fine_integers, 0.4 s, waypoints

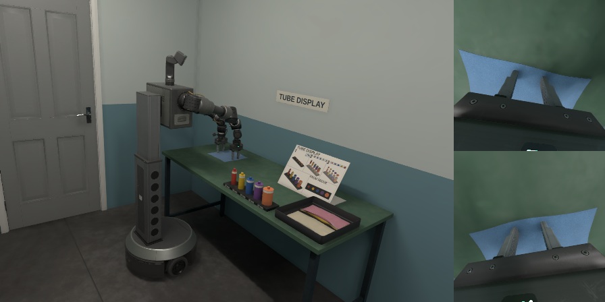R 612 -120 814, 0 0 -100, -100 2 0, 46. L 618 89 814, 0 0 -100, 100 -2 0, 46. Base. Camera -1064 -1945 1636, 62 72 -30, 77 -63 7
61234,-12001,81358,-22022,22402,-22,4556,61811,8911,81355,-22459,-21960,-54,4641,0,0,0

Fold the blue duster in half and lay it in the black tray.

61282,-11998,81042,-21949,22487,-29,2643,61829,8905,81036,-22459,-21956,-53,3641,1,0,4
